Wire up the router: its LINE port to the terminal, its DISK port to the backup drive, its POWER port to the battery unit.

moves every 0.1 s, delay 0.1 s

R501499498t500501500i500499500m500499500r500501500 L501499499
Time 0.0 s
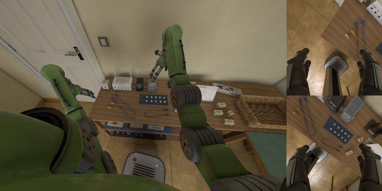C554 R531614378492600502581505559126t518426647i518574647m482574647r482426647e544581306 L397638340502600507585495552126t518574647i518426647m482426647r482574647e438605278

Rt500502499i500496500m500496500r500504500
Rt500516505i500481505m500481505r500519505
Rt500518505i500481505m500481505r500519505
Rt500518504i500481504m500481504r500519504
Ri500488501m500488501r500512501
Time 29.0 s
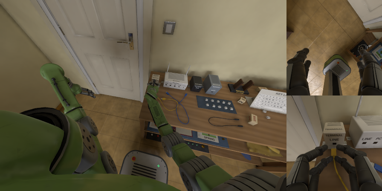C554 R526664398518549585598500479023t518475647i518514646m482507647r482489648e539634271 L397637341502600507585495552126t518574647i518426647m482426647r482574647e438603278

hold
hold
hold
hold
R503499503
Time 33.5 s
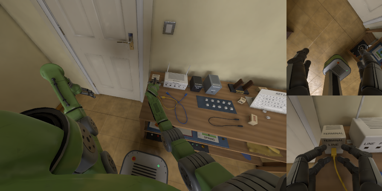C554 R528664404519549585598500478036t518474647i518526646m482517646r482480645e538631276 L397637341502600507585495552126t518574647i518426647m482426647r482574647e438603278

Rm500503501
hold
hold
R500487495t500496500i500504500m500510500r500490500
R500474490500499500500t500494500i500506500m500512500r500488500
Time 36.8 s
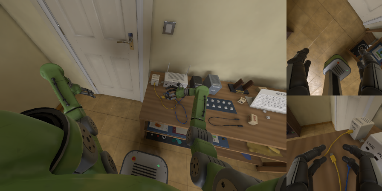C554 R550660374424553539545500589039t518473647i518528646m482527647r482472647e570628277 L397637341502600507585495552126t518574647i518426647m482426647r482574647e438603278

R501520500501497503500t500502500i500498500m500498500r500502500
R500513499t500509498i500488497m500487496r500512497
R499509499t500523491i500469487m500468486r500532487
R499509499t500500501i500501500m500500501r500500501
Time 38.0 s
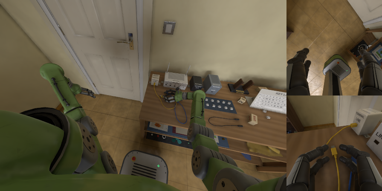C554 R550671375420548536541500591026t518479646i518521646m482522646r482477647e572626282 L397637341502600507585495552126t518574647i518426647m482426647r482574647e438603278

R498501501m500502501
Rr500499501
Rr500500501
Rt500502500i500498500m500498500r500502500
Rt500505500i500496500m500495500r500506499
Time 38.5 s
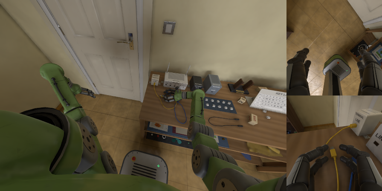C554 R549671376420549536541500591026t518479646i518521646m482523647r482476647e572626282 L397637341502600507585495552126t518574647i518426647m482426647r482574647e438603278

R499501499r500507499
Rt500505500i500496500m500494499
Rt500505500i500496500m500494499r500505500
R499500498500500500500t500505500i500496500m500494499r500505500
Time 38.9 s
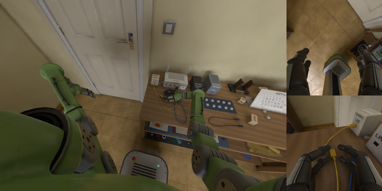C554 R549671376420549536541500591016t518485646i518516646m482520647r482482646e572626282 L397637341502600507585495552126t518574647i518426647m482426647r482574647e438603278

Rt500505500i500496500r500505500
Rt500505500i500496500m500495500r500505500
Rt500505500i500496500m500496500r500505500
Rt500505500i500496500m500496500r500505500
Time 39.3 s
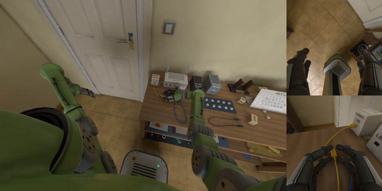C554 R549671376420549536541500591005t518491646i518512646m482514646r482486647e572626282 L397637341502600507585495552126t518574647i518426647m482426647r482574647e438603278

Rt500504500i500496500m500495500r500506499
Ri500496500r500506499
Ri500495500m500495500r500506499
Ri500495500m500498500r500506500
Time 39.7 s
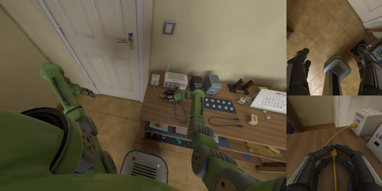C554 R549671376420549536541500591000t518495647i518509647m482510647r482490647e572626282 L397637341502600507585495552126t518574647i518426647m482426647r482574647e438603278

Rt500506497i500492496m500492496r500509496
R497499500500503500500t500518490i500476486m500475486r500525486
R491496502500508500500t500529481i500462472m500461472r500539472
R485491503500513500500t500533476i500457464m500454463r500546463
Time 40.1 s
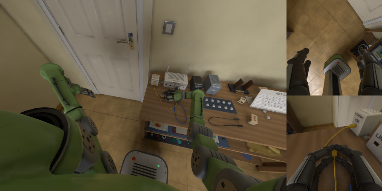C554 R548671376422549538544500590000t518496646i518506646m482510647r482491647e571627281 L397637341502600507585495552126t518574647i518426647m482426647r482574647e438603278

R482488504500517500500i500457464
R480487505500518500500
R480487505500518500500
R481487505501519500500
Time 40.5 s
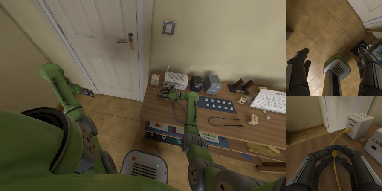C554 R541666379433550555564501577000t518497645i518506646m482509647r482491647e564634271 L397637341502600507585495552126t518574647i518426647m482426647r482574647e438603278

R483488505501519500500r500546462
R486489505500519500500
R489491505500519500500
R494493505501518500500
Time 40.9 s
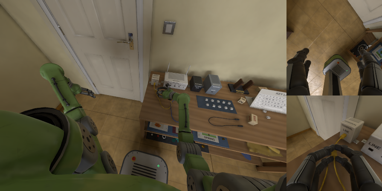C554 R534661382451550571583500556000t518497645i518506646m482509647r482491647e557638262 L397637341502600507585495552126t518574647i518426647m482426647r482574647e438603278

R499495505501518500500
R504497505500519500500
R508499504500519500500
R512500504501519500500
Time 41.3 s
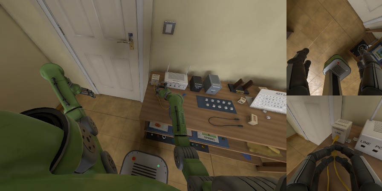C554 R535660385472550582595500532000t518497645i518506646m482509647r482491647e553639257 L397637341502600507585495552126t518574647i518426647m482426647r482574647e438603278

R517503504501518500500
R519504505501518500500
R521505505500519499500
R521505505500519499500
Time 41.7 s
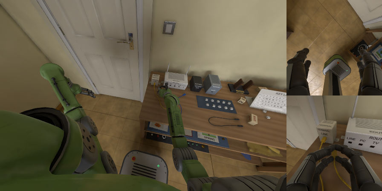C554 R542661387494549587600501506000t518497645i518506646m482509647r482491647e551639256 L397637341502600507585495552126t518574647i518426647m482426647r482574647e438603278

R522505506500519500500
R519505508500516500500
R515503511501511499500
R510503509500506499500
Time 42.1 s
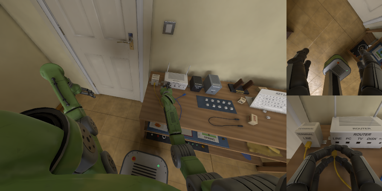C554 R551663391515549586598500482000t518497645i518506646m482509647r482491647e550638260 L397637341502600507585495552126t518574647i518426647m482426647r482574647e438603278

hold
hold
hold
hold
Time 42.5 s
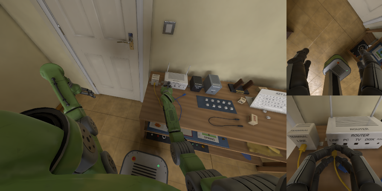C554 R553663393518548585598500479000t518497645i518506646m482509647r482491647e549638262 L397637341502600507585495552126t518574647i518426647m482426647r482574647e438603278

Rt500503496i500487492
Rt500482501i500509500
Rt500482501
Rt500481501i500512501
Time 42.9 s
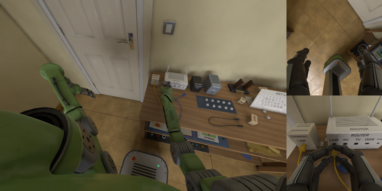C554 R553664393519549585598500479002t518489645i518507645m482509647r482491647e549638262 L397637341502600507585495552126t518574647i518426647m482426647r482574647e438603278

Rt500489501i500513502
Ri500513501
hold
hold
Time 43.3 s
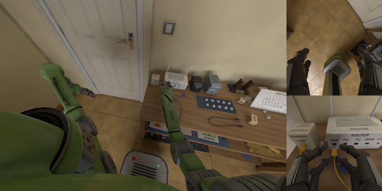C554 R553664393518549585598500479033t518474647i518523647m482509647r482491647e549638262 L397637341502600507585495552126t518574647i518426647m482426647r482574647e438603278

hold
R501499503
R502499507500501500500
R502499508
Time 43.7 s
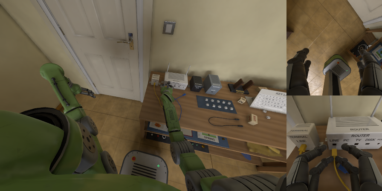C554 R553664394519549585598500479037t518474647i518526647m482509647r482491647e549637263 L397637341502600507585495552126t518574647i518426647m482426647r482574647e438603278

R502499506
R502499504
R502498504
hold
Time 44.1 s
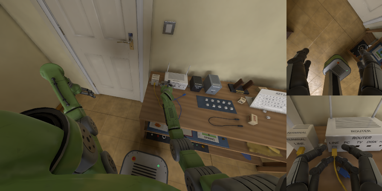C554 R553664396519549585598499478037t518474647i518527647m482510647r482491647e549636266 L397637341502600507585495552126t518574647i518426647m482426647r482574647e438603278

hold
R501499502
hold
hold
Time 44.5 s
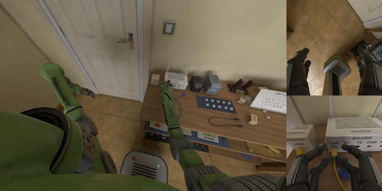C554 R554664397519549585598499478037t518474647i518527647m482510647r482491647e549636267 L397637341502600507585495552126t518574647i518426647m482426647r482574647e438603279

R501498501
hold
hold
R501498502
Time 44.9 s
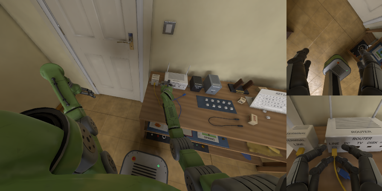C554 R554664397519549585598499478037t518474647i518527647m482510647r482491647e549636267 L397637341502600507585495552126t518574647i518426647m482426647r482574647e438603278

R502498504
R502497505
R503497507
R503498508
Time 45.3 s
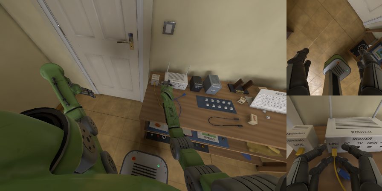C554 R554664398519549585598499478037t518474647i518527647m482510647r482491647e549636268 L397637341502600507585495552126t518574647i518426647m482426647r482574647e438603279

R503498509
R504498510
R504498511
hold
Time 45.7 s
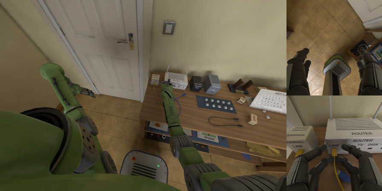C553 R554664400519550585598499478037t518474647i518527647m482510647r482491647e549635270 L397637341502600507585494552126t518574647i518426647m482426647r482574647e438603279

hold
hold
hold
hold
hold
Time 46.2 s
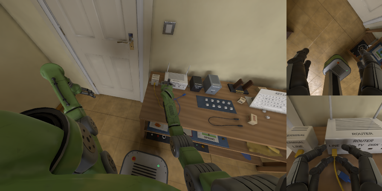C553 R554663400519550584598499478037t518474647i518527647m482510647r482491647e549635271 L397637341502600507585494552126t518574647i518426647m482426647r482574647e438603279

hold
R502499505
R501500502
R501500499
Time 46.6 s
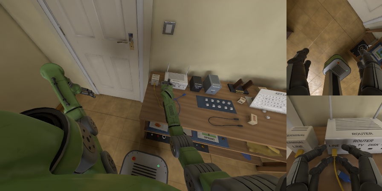C553 R554663400519550585598499478037t518474647i518527647m482510647r482491647e549635270 L397637341502600507585495552126t518574647i518426647m482426647r482574647e438603279

R500501497
hold
hold
hold
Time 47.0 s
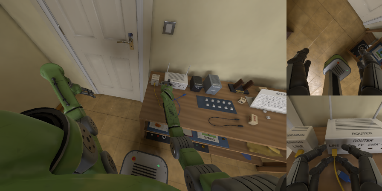C554 R554663398519549585598500478037t518474647i518527647m482510647r482491647e549635268 L397637341502600507585495552126t518574647i518426647m482426647r482574647e438603278

Rm500489494r500511493
Rm500508499r500492499
hold
Rm500508499r500492499
Rm500509501r500490501
